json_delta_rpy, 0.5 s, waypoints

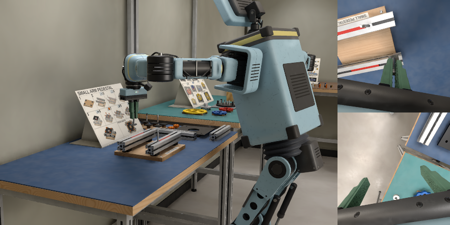R 302 -426 213, 0 0 -100, 68 74 0, 110. L 431 404 189, 0 -1 -100, 25 97 -1, 7. Base. Camera -766 1760 525, 59 -79 -17, -80 -60 1

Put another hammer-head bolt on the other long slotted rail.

{"right": {"position": {"x": -0.6, "y": -0.1, "z": -0.4}}, "left": {"position": {"x": 40.1, "y": 59.9, "z": -84.0}, "rotation": {"roll": 0.4, "pitch": -0.3, "yaw": 11.1}, "grip": 0.00}, "base": {"forward": -0.1, "left": -0.5, "turn_left": 0.0}}
